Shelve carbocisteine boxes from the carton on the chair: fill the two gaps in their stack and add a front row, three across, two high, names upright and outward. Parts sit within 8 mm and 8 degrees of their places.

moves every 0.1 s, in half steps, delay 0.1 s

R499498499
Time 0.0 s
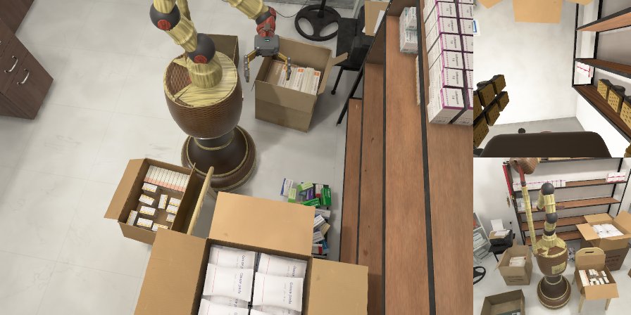C565 R513751443500510401600505500132e433678509

B502500498
B508500494
R499498499 B516501489
B524502483
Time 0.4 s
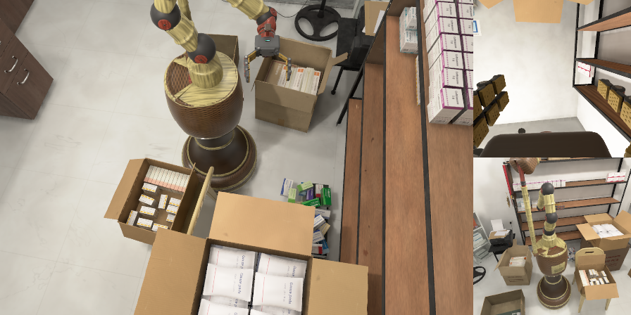C565 R514751442499510401600505499132e435678509

B531502477
B538501473
B542501470
B545502468
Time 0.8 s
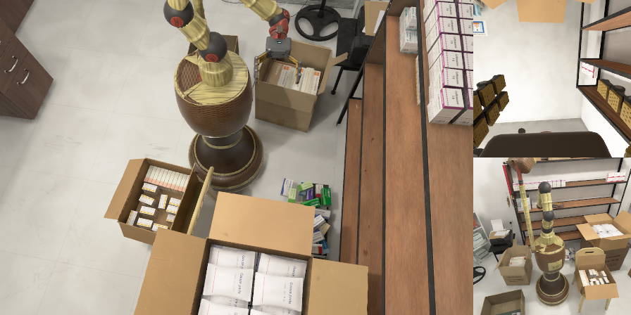C565 R523751439492510401600505493132e446678511

B547502466
B548501466
B546501467
B543502469
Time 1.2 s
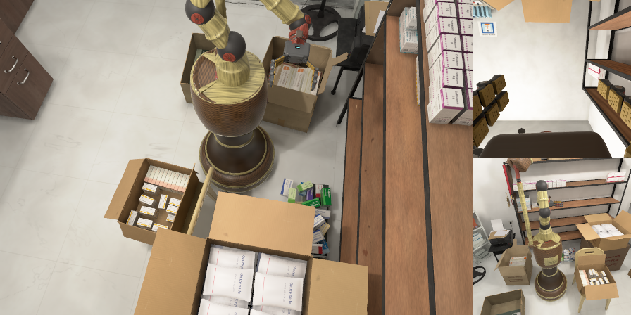C565 R536751433482510402598505483132e466678512

B538502472
B533501477
B526501482
B518501487
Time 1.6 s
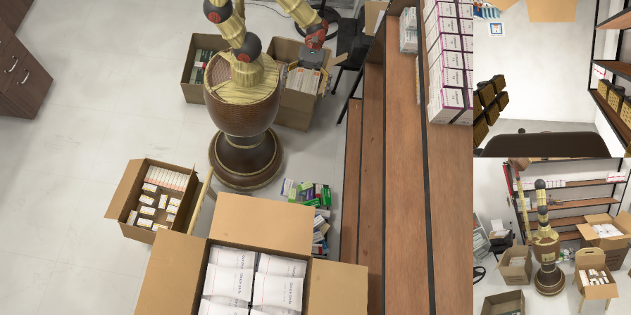C565 R545751427475510404597505475132e482678512

B510501493
hold
hold
hold
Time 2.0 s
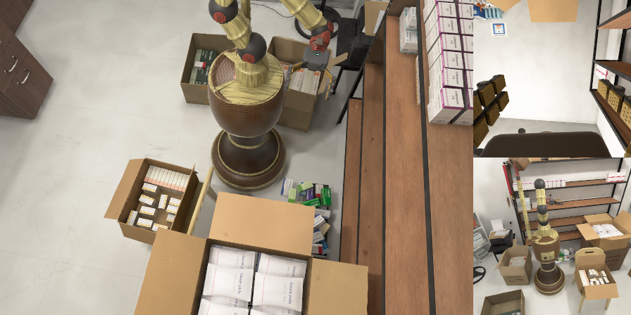C565 R547751426473510404596505473132e487678512

hold
hold
R508506480504502487465
R513516460509502473500
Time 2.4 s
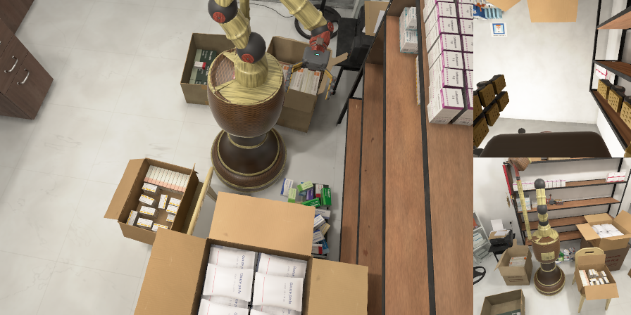C565 R548751425473510404596505473132e488678511

R520522444513504460500
R522524436516506454500
R524522431514506453500
R521518432513508452500
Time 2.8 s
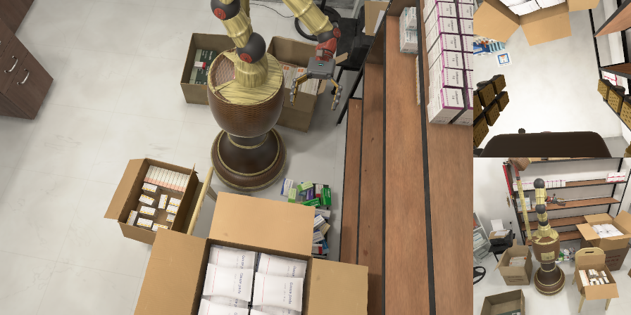C565 R552756414474527407593480468132e491678512

R517516433511510450500
R512512432511510450500
R508510430510510452500
R504506429510512452500
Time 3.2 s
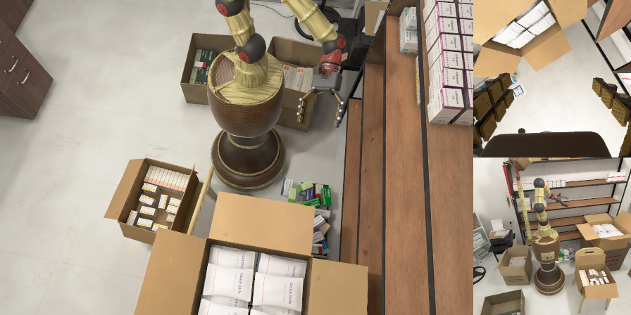C565 R556760399479543412578453459116e496677511

R499502428507514452500
R495498427506516453500
R487498427506518453500
R480496426503520453500
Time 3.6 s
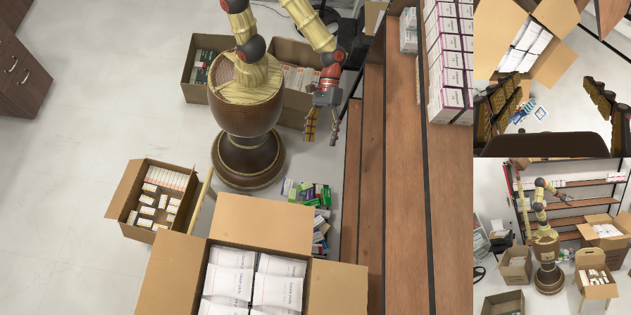C565 R557761384486553417553433448097e500677508

R467492424502522455500
R457492423502524455500
R444494422502528458500
R431496424500530459500
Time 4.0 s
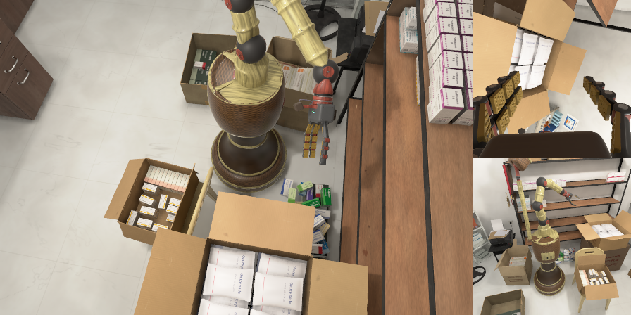C565 R550761367490559420519422440097e503677503

R417500427499532463500
R406502433500534465500
R407508445502534466500
R408510454500536465500
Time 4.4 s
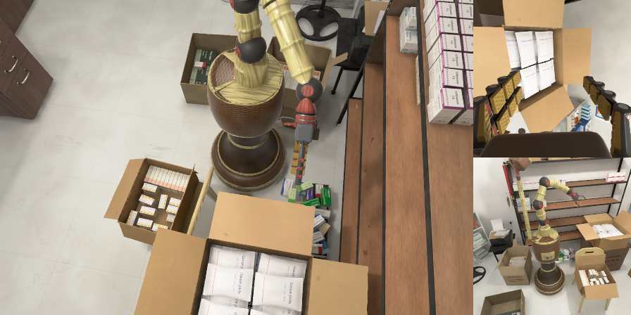C565 R533762352489563423483423439097e505678495

R414512463500536465500
R420510468500536465500
R424510472502536466500
R429508474500536465500
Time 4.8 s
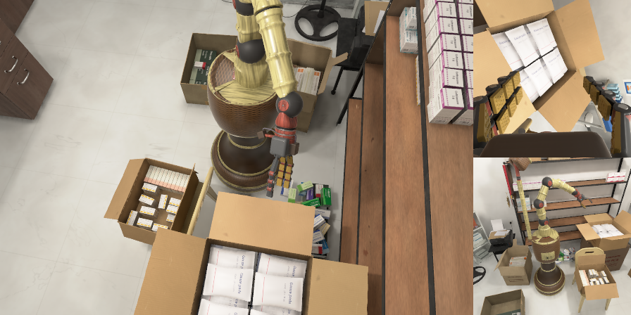C565 R516766344486568428449433446097e504678489

R429508476499536466500
R429508479499536466500
R429504479498534465500
R429502479496534463500
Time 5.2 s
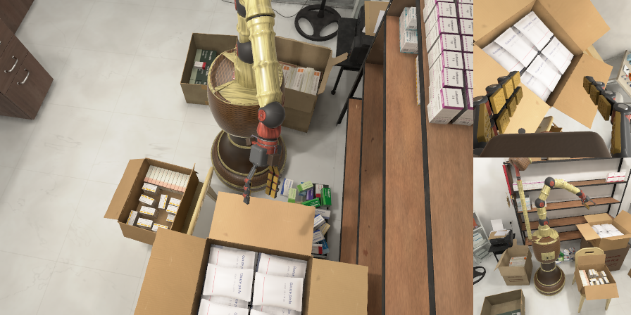C565 R503768339486571431425447461097e502679483

R426502482495536465500
R425498484493536466500
R420494482492536468500
R413494484492536468500
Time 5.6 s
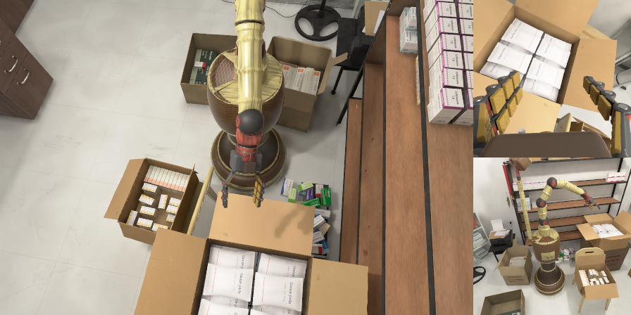C565 R486769334487572432405472488097e499679478

R402492487491536469500
R391488490488534472500
R381484498487532479500
R380484505487530485500
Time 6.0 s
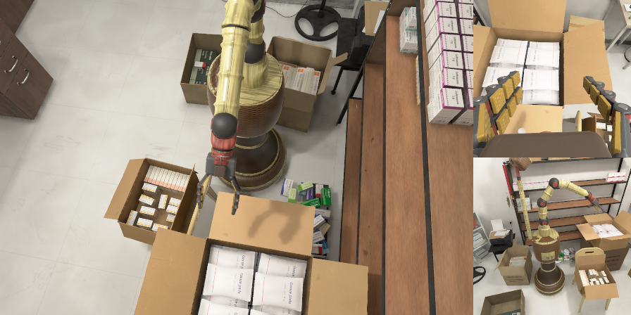C565 R466768330486571431401494514097e493680475

R404484508490522493500
R435488510494514497500
R469492506
R490494505499502501500
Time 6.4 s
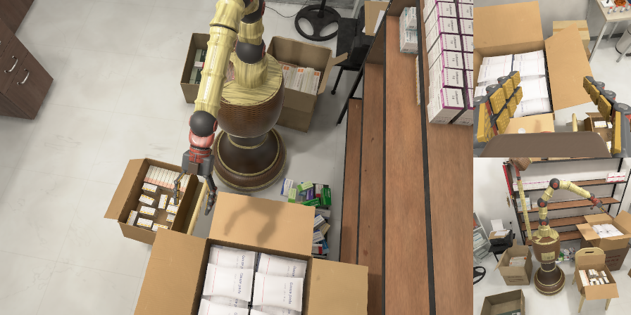C565 R448766331480567429404501528097e489681474

hold
hold
hold
hold
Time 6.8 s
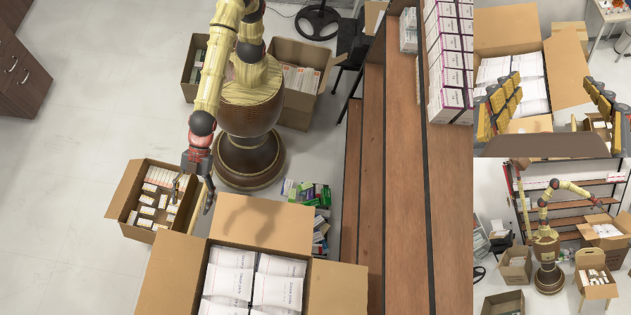C565 R447766331479567429404500528097e489681474

R500494503
R502494504
hold
hold
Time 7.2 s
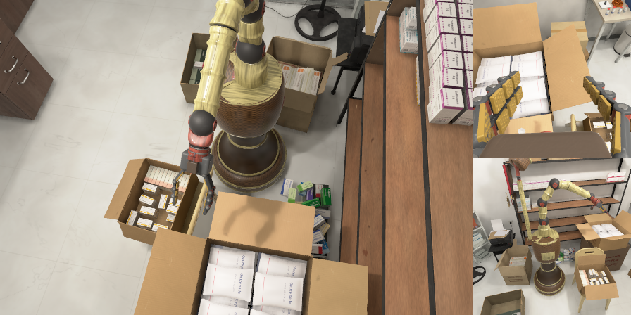C565 R447765332479567429404500528097e489680475

hold
R475494506499504501500
R447492516496508502500
R413494528492514503500
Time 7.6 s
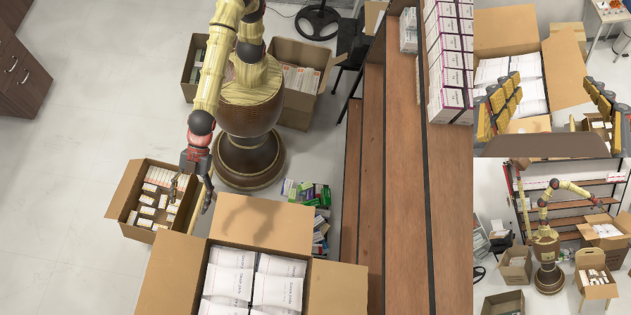C565 R444765332478566429405500530097e489681475

R389498541489518503500
R380508554487520505500
R380518565489522506500
R387528575489522506500
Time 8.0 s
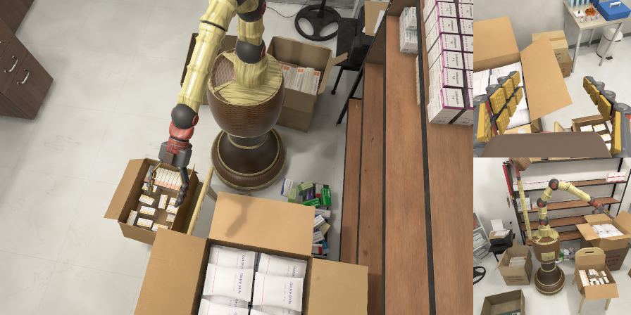C565 R422766341467560427409500541097e485681477

R395536582489520506500
R401544590490520507500
R405552597493520507500e478508509
R411556600494520506500e476508505
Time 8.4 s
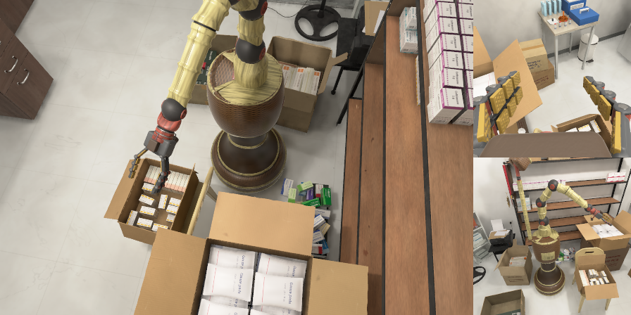C565 R401775357454553429416501554097e482682481

R419562600496520504500e473512502
R429570601497520503500e473516499
R436572599501520501500e470518497
R439574599503520500500e464516494
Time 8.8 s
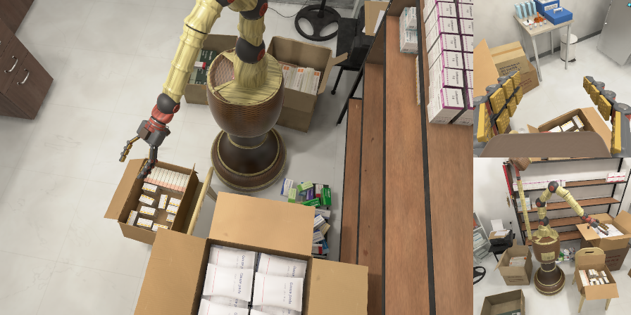C565 R385788377444550434424501565097e476684482

R440576598506520497500
R445580596507518493500
R454582589510514487500
R478588567515502481500
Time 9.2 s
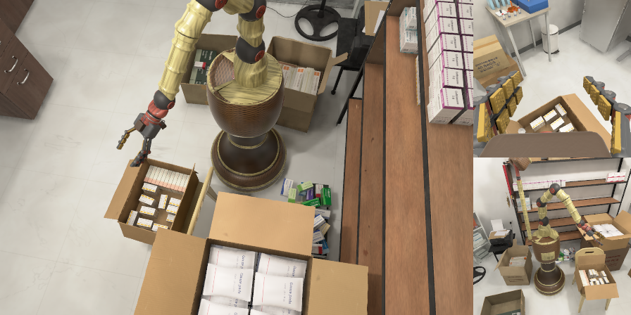C565 R373805397438555443433501574097e469688481

R497592544519488477500
R504594540523480478500
R500594547528474482500
R497596550528466488500
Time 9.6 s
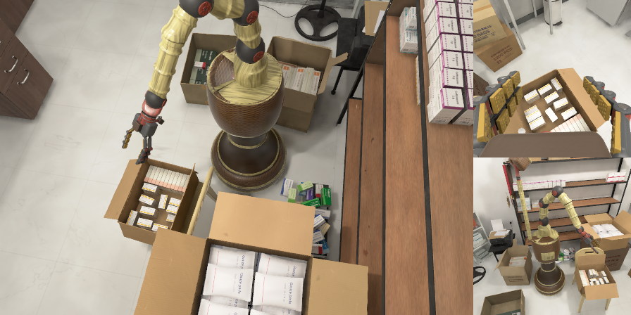C565 R371825407453571447426501567097e457691479

R498596548525460494500
R511592541520456494500
R521582531515456493500
R528566523511460491500
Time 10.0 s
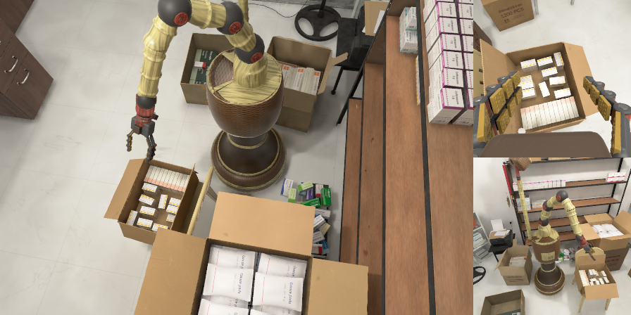C565 R371845416473582449410497543097e439697476

R527548518507468493500
R517524511503482494500
R509506505
hold
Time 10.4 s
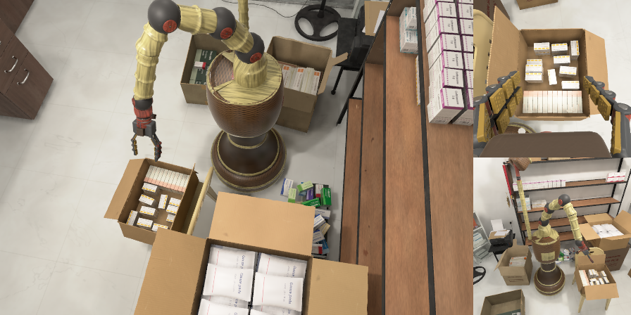C565 R375854419487585449403500524097e429703475

hold
hold
hold
R503496500
R504496498
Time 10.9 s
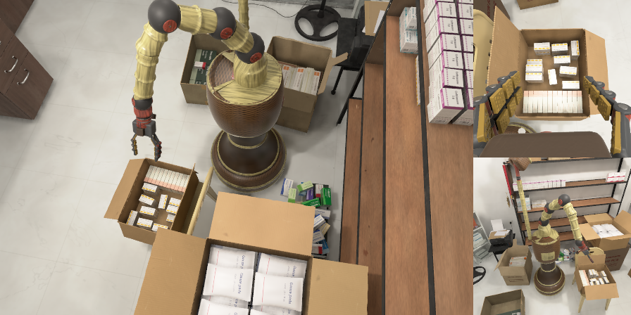C565 R375854419487585449403501525097e429703475

hold
hold
hold
R503500503
R503506503e497512500
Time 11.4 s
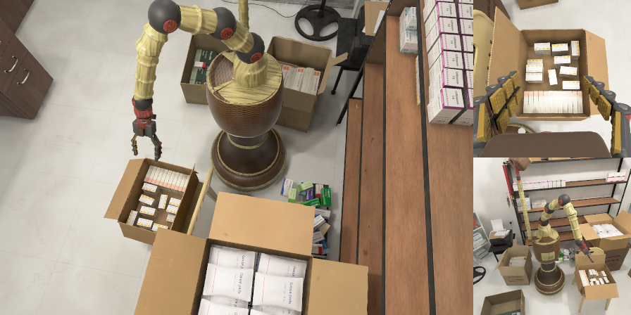C565 R375854418487585449403500525097e429703475

R503516503e497524500
R503528503e499534499
R501536501e496542499
R503544500e494548497
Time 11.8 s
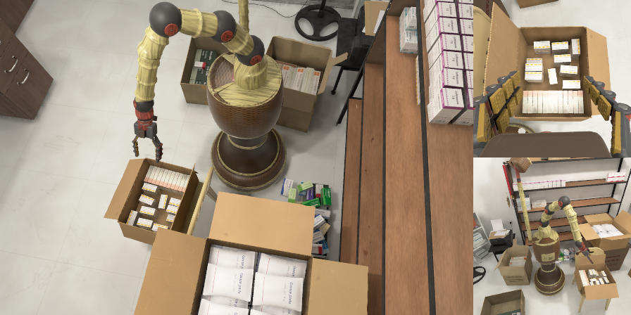C565 R375859419487585449403501525097e429707475

R503548500e493552496
R503548503e494552497
R501542501e497548500
R501540501e497548500
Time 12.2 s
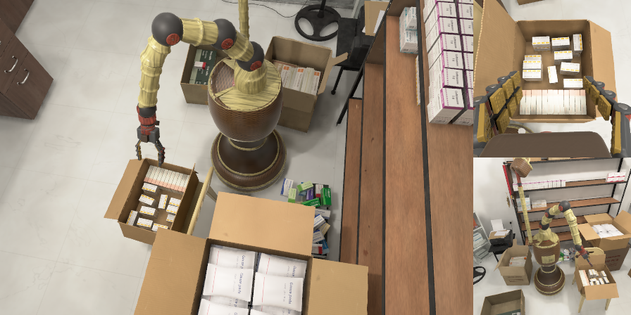C565 R375868418488585449403501525097e428717475

R501540501e497546497
R503538503e496544499
R501536501e499542499
R503538500e499544499
